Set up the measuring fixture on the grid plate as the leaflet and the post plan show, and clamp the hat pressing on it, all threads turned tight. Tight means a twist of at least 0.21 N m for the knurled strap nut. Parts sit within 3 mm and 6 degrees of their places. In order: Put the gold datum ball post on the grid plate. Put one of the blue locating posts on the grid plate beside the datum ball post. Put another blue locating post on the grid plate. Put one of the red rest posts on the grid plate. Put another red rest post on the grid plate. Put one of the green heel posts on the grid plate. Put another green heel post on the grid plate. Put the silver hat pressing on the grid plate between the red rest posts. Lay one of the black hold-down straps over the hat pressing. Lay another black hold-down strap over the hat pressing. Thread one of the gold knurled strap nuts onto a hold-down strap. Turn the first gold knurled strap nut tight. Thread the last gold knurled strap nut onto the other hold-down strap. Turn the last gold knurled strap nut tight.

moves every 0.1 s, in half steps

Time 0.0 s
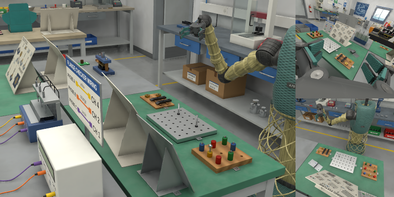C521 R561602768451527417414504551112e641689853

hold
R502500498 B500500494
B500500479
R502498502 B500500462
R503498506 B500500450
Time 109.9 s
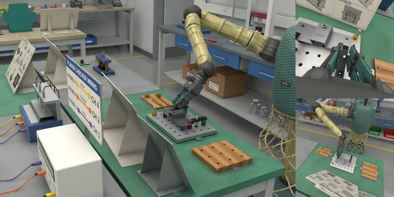C521 R539666660435568466453500588021e567572786

R500500500500500500512
hold
hold
hold
R502494500
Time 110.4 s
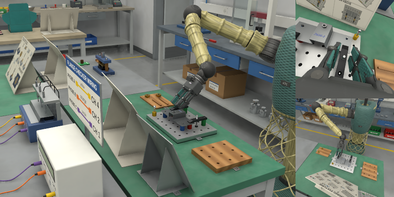C521 R539666660435568466453500588033e567572787

R502482500
R503462506502496498500
R504442518503490496500
R500442536505480491510e534480581
R491464556510466485500e539494602
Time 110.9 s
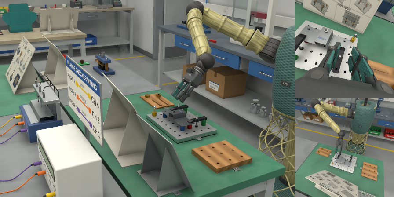C521 R540656664440571462447499584037e572568797

R482482565514460482500e540498600
R481492559514460484500e539486574
R480496555514462486500e535488556
R480498553514462486500e528492545
R477500557517462488500
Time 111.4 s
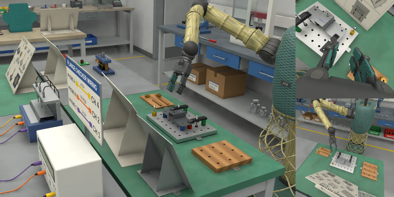C521 R535653680467583456419500559044e582566816

R475500561519462490500
R475502563521458489500
R474500570523454491500
R471502578527450493500
R469502580530448494500
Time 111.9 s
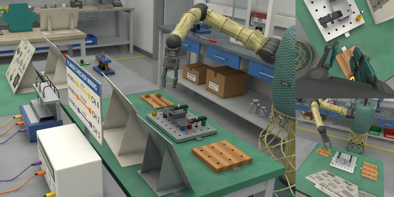C521 R528653699492593465402499522044e584574826

R468504582530448496500
R468504582530446500500
R470510582531446504500
R470526582531448506500
R471544574527454507500
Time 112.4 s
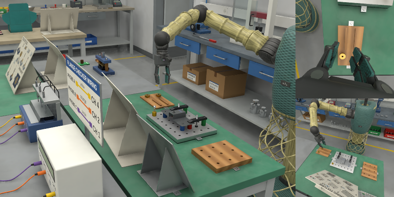C521 R519656722503599489404500472043e584577827

R478562553521466508500
R486568532513480507500
R496552515506492503500
R500530504504498502500
hold
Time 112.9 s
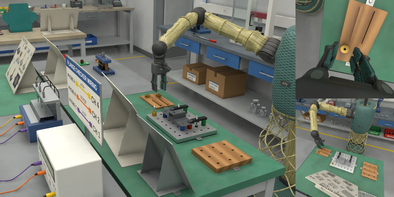C521 R516670730500600500411500455044e582580826

R500502500
hold
hold
R502506498
R504514498
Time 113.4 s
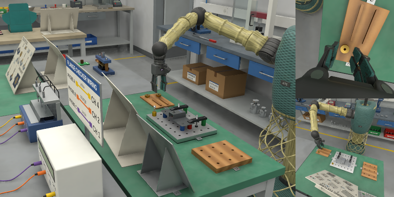C521 R516671730500600500410500455044e581580826

R504526498
R504534498
R502530498
R502520498
R502508500
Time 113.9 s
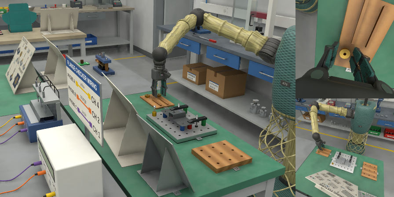C521 R516679730500600500410500455044e580582825

hold
hold
R500498500500500500460
R500498500500500500460
R502500498500500500460
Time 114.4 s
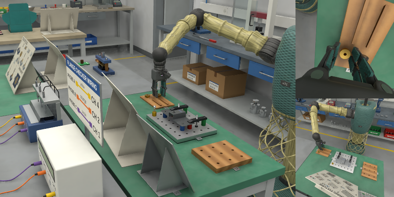C521 R516679730500600500410500455027e580582825

R502500498500500500473
hold
hold
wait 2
R500486500
R500468500
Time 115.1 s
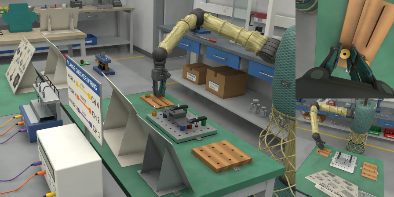C521 R516678730500600500410500455025e580582825

R502440498500498500500
R505416491500494500500
R513406472500484500500
R520410451502472500500
R530434428502456500500
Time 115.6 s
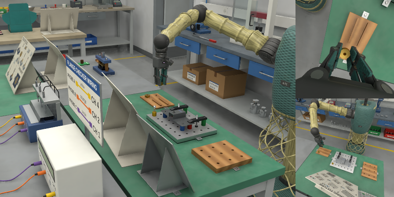C521 R519657725500600500417500445025e582575824

R537458409500444500500
R542480400500438500500
R542494400500436500500
R542498398498434500500
R542498398498436500500
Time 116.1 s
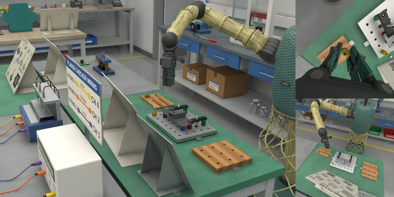C521 R529651698500600501461501408025e576568806

R542498396498436500500
R542500396498436500500
R542500398498436500500
R542498398498436500500
R544498396498434500500
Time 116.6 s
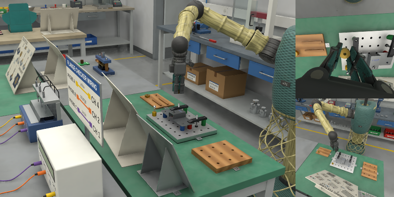C521 R540651670500600501521500402025e569566783

R544500396498434500500
R542500398498436500500
R542498398498436500500
R542500398498434500500
R540506400498436500500
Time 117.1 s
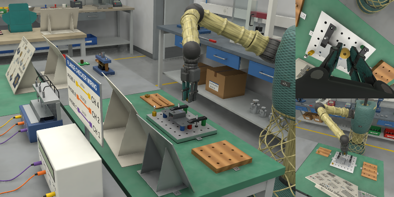C521 R552651641501600500574500433025e566568758

R537514407498442500500
R531524420498450502500
R520528451498470502500
R508528483498490500500
R500516500
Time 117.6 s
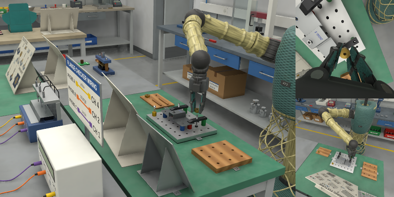C521 R559658624500600500593500464025e565573742

R498504504500500500500
hold
hold
R500500500
R502502500
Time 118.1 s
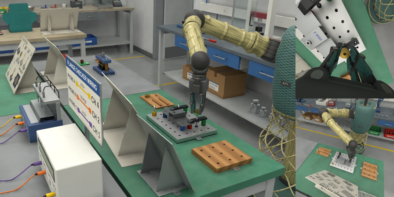C521 R559658624500600500594500465025e564574742

R506504499
R506506499
R502508500
R500510500
R500510498
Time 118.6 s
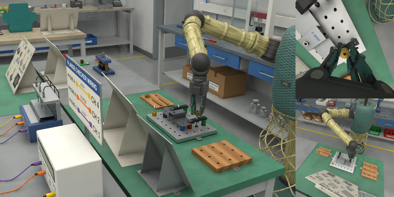C521 R559660624500600500593500464025e564574742

R500510498
R500510500
R502510500
R502510500
R502508500
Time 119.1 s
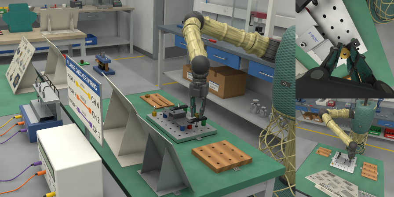C521 R559663624500600500593500464025e564576741

R500508500
hold
hold
R502504500500544500500
R502504500500588500500
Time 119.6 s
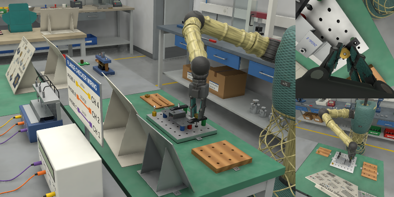C521 R559664624500600500583500444025e564575741

R502504500500604498500e515468488
R502504498502606498500
R502504500502606498500
R502504500502606498500
R502504500502606500500
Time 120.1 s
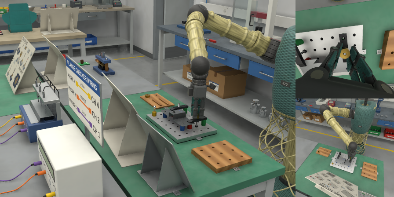C521 R559664624500600500498500400025e568566738

R502504500502604500500
R502504500502606498500e524460479
R502504500502610498500
R502506498502612500500
R504506500502610500500
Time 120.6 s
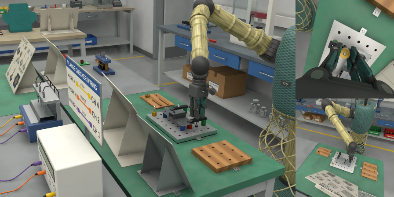C521 R559664624500600499414499449025e575556733

R504506500502610498500e534458468
R504506500502610498500
R504506500504610498500
R504506500504610498500e543460459
R504506500502610498500
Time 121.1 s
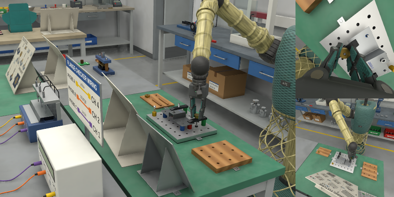C521 R559664624500600500412500548025e585544725

R504506500502612498500e549462454
R504506500502612498500
R504508500502610498500
R504508500504610498500e556470445
R504508500504610498500e561472438
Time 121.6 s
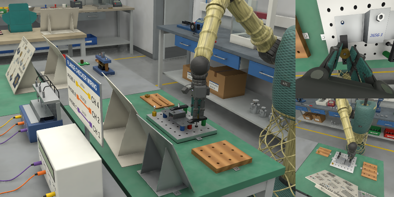C521 R559664624501600499498501600025e599534713

R504508500504608500500
R504508500504604500500
R504508500504602500500e528494468
R504508500504600500500e507502489
R502508500502588498500e500504496
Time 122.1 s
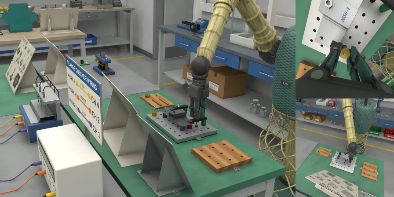C521 R559664624499600499581501559025e609530704

R502508500502552498500e498504496
hold
hold
R500500500500500500500
hold
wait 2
